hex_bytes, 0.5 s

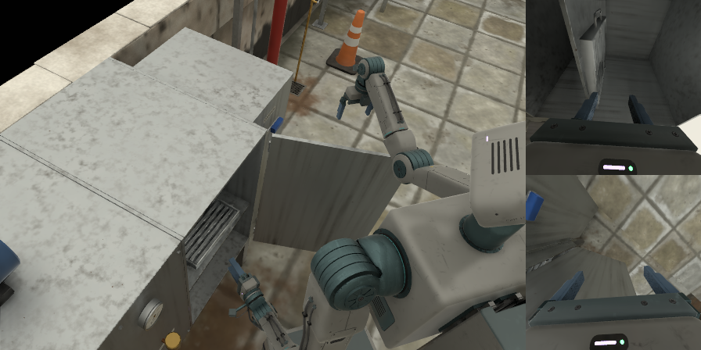R 449 989 1099, 0 100 0, 96 0 29, 110. L 33 1326 622, -56 0 83, 0 -100 0, 56. Camera 1961, 8 78 62, 99 -11 0

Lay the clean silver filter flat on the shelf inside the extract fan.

done
